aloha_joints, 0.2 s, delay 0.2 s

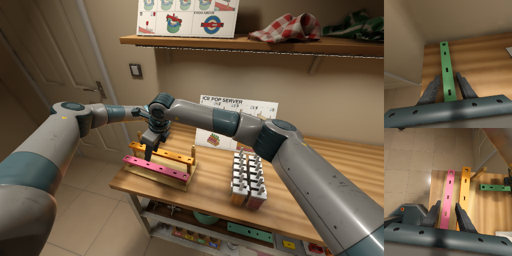R joints 83 -11 -82 82 -101 79 8, 518 300 1023, 3 34 -94, 99 -10 0, 46. L joints 86 40 -113 63 -107 32 41, 878 407 886, 61 1 -79, 0 -100 -1, 52. Torso joints 752. Base. Head 14 37. Camera 142 25 1491, 77 20 -61, 25 -97 0
[1.500, 0.694, -1.979, 1.105, -1.873, 0.566, 0.709, 0.41, 1.454, -0.196, -1.424, 1.426, -1.760, 1.374, 0.134, 0.36, 0.752, 0.000, 0.000, 0.000, 0.250, 0.645]

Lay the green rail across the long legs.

[1.487, 0.688, -1.978, 1.095, -1.880, 0.556, 0.713, 0.41, 1.454, -0.196, -1.424, 1.426, -1.760, 1.374, 0.134, 0.36, 0.752, 0.000, 0.000, 0.000, 0.250, 0.647]
